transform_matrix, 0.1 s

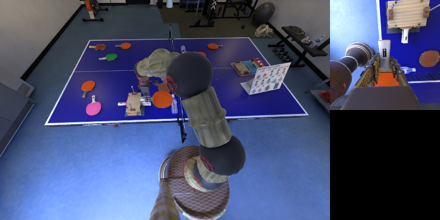R 548 299 339, 0 0 -100, 100 -1 0, 29. Base. Head -3 60. Camera 43 198 1037, 49 -3 -87, -5 -100 1
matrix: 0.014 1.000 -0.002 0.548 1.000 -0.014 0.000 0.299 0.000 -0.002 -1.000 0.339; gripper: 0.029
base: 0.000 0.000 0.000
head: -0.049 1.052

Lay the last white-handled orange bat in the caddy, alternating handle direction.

matrix: 0.014 1.000 -0.002 0.548 1.000 -0.014 0.001 0.294 0.001 -0.002 -1.000 0.341; gripper: 0.000
base: 0.001 0.008 0.000
